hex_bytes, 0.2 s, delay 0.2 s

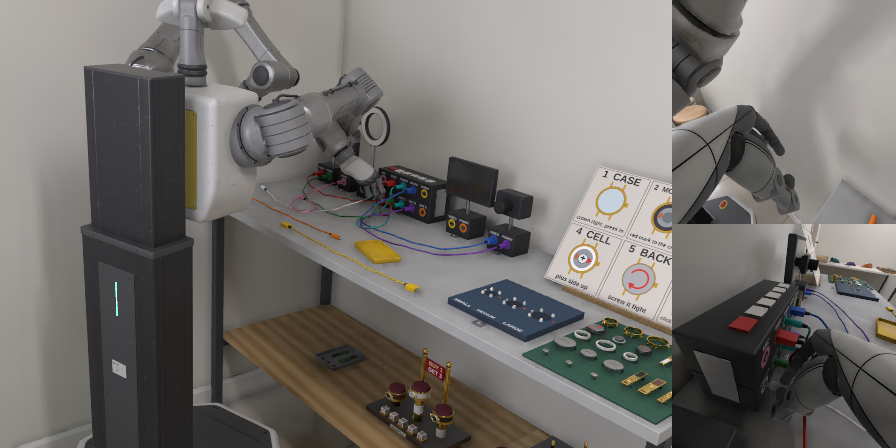R 159 625 2126, 36 89 27, 60 0 -80, 0, tips 18 41 122, 19 61 123, 7 49 67, -11 46 60. L -288 399 1970, -12 81 57, 98 0 20, 17, tips 16 -27 122, 17 -73 124, 7 -47 80, -11 -43 71. Base. Camera 655, 2 32 95, 100 -6 0

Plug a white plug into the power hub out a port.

800800800800800800FFF800800800800800800800800800800800800800800800800800800D77800800800800800800800800800800800800800800800
